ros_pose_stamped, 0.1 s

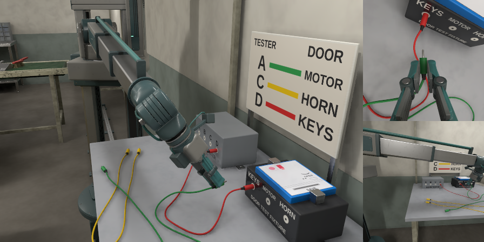R 895 519 100, -9 59 -80, 73 59 35, 11. Base. Camera 1536 464 487, -94 -4 -35, -4 100 0
pose: {position: {x: 0.8949, y: 0.5187, z: 0.0996}, orientation: {x: -0.365, y: -0.877, z: -0.268, w: 0.161}}
gripper: {position: 0.0109}
base: {forward: 0.0000, left: 0.0000, turn_left: 0.000}

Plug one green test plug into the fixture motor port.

pose: {position: {x: 0.9152, y: 0.5605, z: 0.0837}, orientation: {x: -0.445, y: -0.834, z: -0.305, w: 0.114}}
gripper: {position: 0.0001}
